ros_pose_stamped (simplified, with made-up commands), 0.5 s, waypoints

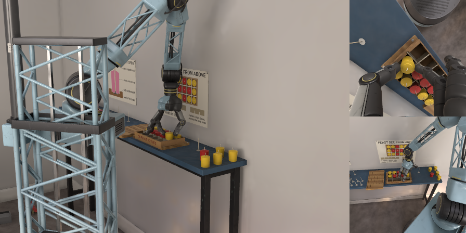R 537 -200 71, -1 2 -100, -8 100 3, 34, tips 0 -30 176, 30 100 175, 0 27 178, -30 94 176. Camera -1497 -778 609, 94 26 -22, 26 -97 0
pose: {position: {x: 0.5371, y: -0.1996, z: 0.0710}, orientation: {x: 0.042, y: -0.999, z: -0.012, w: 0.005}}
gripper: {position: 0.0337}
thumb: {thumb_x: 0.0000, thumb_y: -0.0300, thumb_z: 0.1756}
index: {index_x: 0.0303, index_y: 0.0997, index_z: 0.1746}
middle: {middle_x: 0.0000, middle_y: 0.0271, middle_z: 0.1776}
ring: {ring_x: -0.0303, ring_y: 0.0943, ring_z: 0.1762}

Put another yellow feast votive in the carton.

pose: {position: {x: 0.5371, y: -0.1997, z: 0.0630}, orientation: {x: 0.041, y: -0.999, z: -0.010, w: 0.005}}
gripper: {position: 0.0357}
thumb: {thumb_x: 0.0000, thumb_y: -0.0310, thumb_z: 0.1756}
index: {index_x: 0.0303, index_y: 0.0993, index_z: 0.1748}
middle: {middle_x: 0.0000, middle_y: 0.0282, middle_z: 0.1777}
ring: {ring_x: -0.0303, ring_y: 0.0958, ring_z: 0.1758}
